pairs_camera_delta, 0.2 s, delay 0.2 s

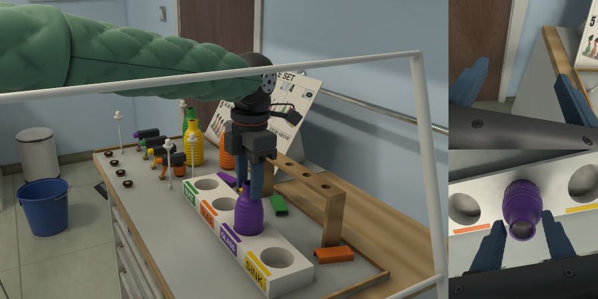R 47 71 771, 1 93 38, 46 33 -83, 42. L -280 -227 1473, 89 29 36, 24 37 -90, 78. Base. Camera 498, 0 -93 -38

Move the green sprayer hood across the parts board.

R: position x=+0 y=-8 z=-3 rotation rx=+0.1 ry=+0.0 rz=+0.0 grip=+2 | L: position x=+0 y=+0 z=+0 | base forward=+0 left=+0 turn_left=+0.0
